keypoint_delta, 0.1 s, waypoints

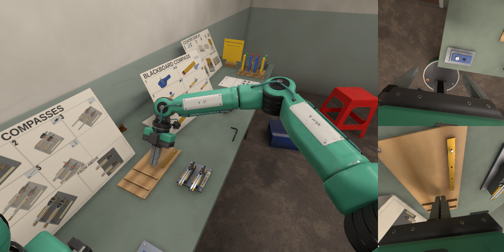R -130 546 489, -23 85 -46, 89 0 -45, 2. L -167 341 41, 0 100 0, 46 0 89, 110. Base. Camera 579, 0 61 79, 100 0 0

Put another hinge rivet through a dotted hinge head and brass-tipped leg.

R475486461530526549522526553 L500500500499500500499500500 B501500500
